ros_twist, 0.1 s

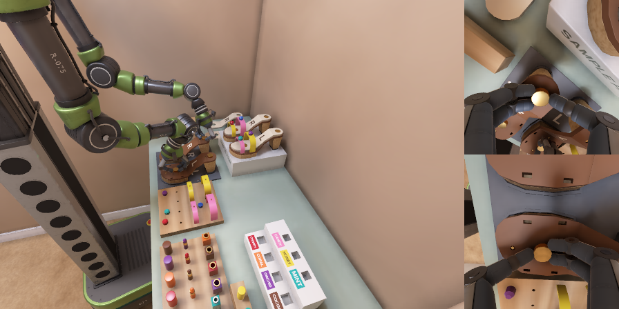R 325 -72 839, 1 1 -100, 100 -3 1, 18, tips 0 -18 129, 12 17 131, -12 17 131. L 505 26 895, -1 1 -100, 40 -92 -1, 18, tips 0 18 129, 12 -17 131, -12 -17 131. Base. Camera 188 -795 1539, 39 66 -64, 88 -47 5

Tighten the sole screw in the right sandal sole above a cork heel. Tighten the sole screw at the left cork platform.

right_twist: {linear: {x: 0.001, y: -0.006, z: 0.001}, angular: {x: 0.00, y: 0.03, z: 0.62}}
right_gripper: {position: 0.002}
right_thumb: {thumb_x: 0.000, thumb_y: 0.053, thumb_z: -0.024}
right_index: {index_x: 0.000, index_y: -0.014, index_z: -0.020}
right_middle: {middle_x: 0.000, middle_y: -0.015, middle_z: -0.018}
left_twist: {linear: {x: 0.000, y: 0.000, z: 0.000}, angular: {x: -0.01, y: -0.03, z: 0.63}}
left_gripper: {position: 0.002}
left_thumb: {thumb_x: 0.000, thumb_y: -0.028, thumb_z: -0.028}
left_index: {index_x: 0.000, index_y: 0.015, index_z: -0.024}
left_middle: {middle_x: 0.000, middle_y: 0.013, middle_z: -0.018}
cmd_vel: {linear: {x: 0.000, y: 0.000}, angular: {z: 0.00}}
